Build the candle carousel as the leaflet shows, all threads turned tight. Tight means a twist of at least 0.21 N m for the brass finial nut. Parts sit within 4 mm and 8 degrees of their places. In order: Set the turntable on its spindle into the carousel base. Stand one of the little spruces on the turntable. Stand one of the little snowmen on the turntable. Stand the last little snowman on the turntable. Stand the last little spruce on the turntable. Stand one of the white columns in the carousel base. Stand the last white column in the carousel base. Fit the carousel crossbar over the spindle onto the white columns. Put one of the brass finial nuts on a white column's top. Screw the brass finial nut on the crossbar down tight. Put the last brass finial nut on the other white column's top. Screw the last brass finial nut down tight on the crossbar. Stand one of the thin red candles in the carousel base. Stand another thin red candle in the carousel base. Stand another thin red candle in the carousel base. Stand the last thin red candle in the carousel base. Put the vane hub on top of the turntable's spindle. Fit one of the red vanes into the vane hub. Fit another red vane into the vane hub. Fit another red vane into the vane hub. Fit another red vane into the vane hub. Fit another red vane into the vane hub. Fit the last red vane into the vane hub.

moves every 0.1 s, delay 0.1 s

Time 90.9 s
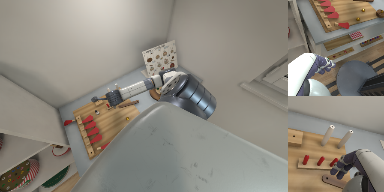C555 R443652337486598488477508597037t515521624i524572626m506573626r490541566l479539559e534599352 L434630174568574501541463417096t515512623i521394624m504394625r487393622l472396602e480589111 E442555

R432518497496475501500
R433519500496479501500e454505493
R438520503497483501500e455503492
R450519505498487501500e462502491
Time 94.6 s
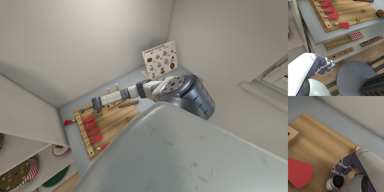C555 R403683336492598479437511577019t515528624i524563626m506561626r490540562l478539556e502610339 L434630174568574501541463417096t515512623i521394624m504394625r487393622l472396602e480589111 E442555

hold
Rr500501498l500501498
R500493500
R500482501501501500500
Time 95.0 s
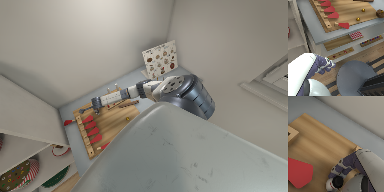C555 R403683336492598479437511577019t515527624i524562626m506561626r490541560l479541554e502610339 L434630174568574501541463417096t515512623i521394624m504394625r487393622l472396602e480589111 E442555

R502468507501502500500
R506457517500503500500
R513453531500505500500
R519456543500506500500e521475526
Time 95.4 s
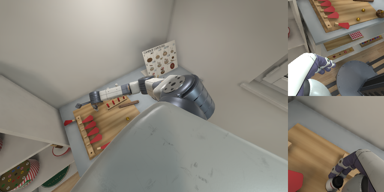C555 R404669341491598480439511579019t515527624i524562626m506561626r490541559l479541553e504606344 L434630174568574501541463417096t515512623i521394624m504394625r487393622l472396602e480589112 E442555

R525461550500507500500
R529467553500508500500
R533472552500509500500
R537476552500510500500
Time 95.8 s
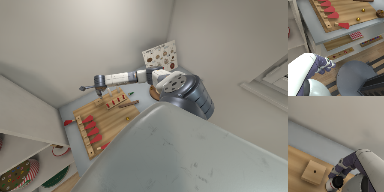C555 R415653361489598482448510585019t515527624i524562626m506561626r490541559l479541553e515596353 L434630174568574501541463417096t515512623i521394624m504394625r487393622l472396602e480589111 E442555

R540480550500511500500e534476514
R544482549500511500500
R547483547501511501500
R551485544501512500500
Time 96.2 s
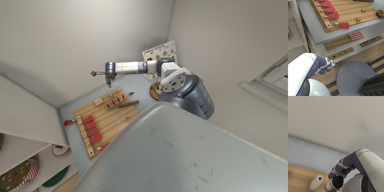C555 R432645382486598484462510592019t515527624i524562626m506561626r490541559l479541553e529587359 L434630174568574501541463417096t515512623i521394624m504394625r487393622l472396602e480589111 E442555

R554487540500512500500
R556489537500512500500
R559491534501512500500
R561492529501512500500
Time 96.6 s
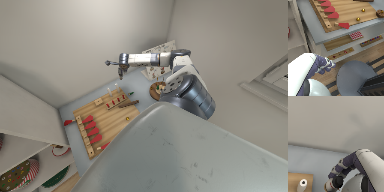C555 R454640399483598487478509597019t515527624i524562626m506561626r490541559l479541553e546577360 L434630174568574501541463417096t515512623i521394624m504394625r487393622l472396602e480589111 E442555

R563493525501512500500
R565495521500512500500
R566497516500512500500
R567498512500511500500
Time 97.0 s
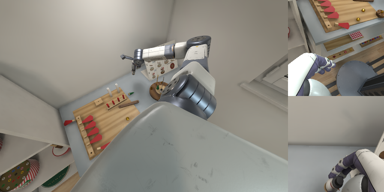C555 R480637409481598491495508600019t515527624i524562626m506561626r490541559l479541553e561561358 L434630174568574501541463417096t515512623i521394624m504394625r487393622l472396602e480589111 E442555

R567498508501510500500
R568500504501510500500e518453485
R568501500500509500500e515459484
R568503496500509500500
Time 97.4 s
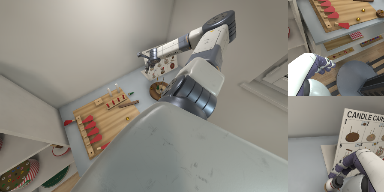C555 R508637412479598495510507599019t515527624i524562626m506561626r490541559l479541553e571541353 L434630174568574501541463417096t515512623i521394624m504394625r487393622l472396602e480589111 E442555

R567505492500508499500
R563507488500506499500
R554509487500505500500
R541512488
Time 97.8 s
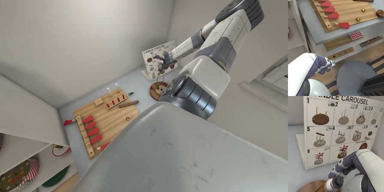C555 R538640408479598498521507598019t515527624i524562626m506561626r490541559l479541553e577527345 L434630174568574501541463417096t515512623i521394624m504394625r487393622l472396602e480589111 E442555

R524519492500502500500
R510528497
R501536500
R499538501
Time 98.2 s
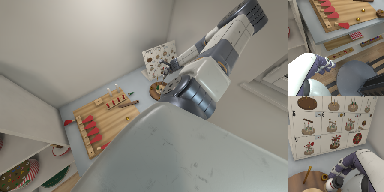C555 R544648406479598498523507597019t515527624i524562626m506561626r490541559l479541553e579531345 L434630174568574501541463417096t515512623i521394624m504394625r487393622l472396602e480589112 E442555

R499538500
R500537500
R500534500
R500530500
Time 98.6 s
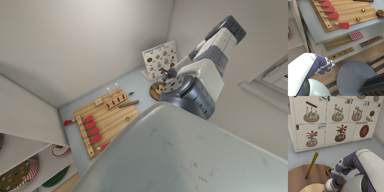C555 R544664406479598498523507597019t515527624i524562626m506561626r490541559l479541553e576543350 L434630174568574501541463417096t515512623i521394624m504394625r487393622l472396602e480589111 E442555

R500520500
R500510500
hold
hold
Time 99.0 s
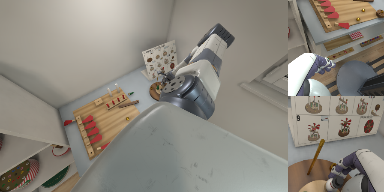C555 R544671406479598498523507597019t515527624i524562626m506561626r490541559l479541553e572550353 L434630174568574501541463417096t515512623i521394624m504394625r487393622l472396602e480589111 E442555

hold
R501502500499500499500
R501505500
R500506500499500499500
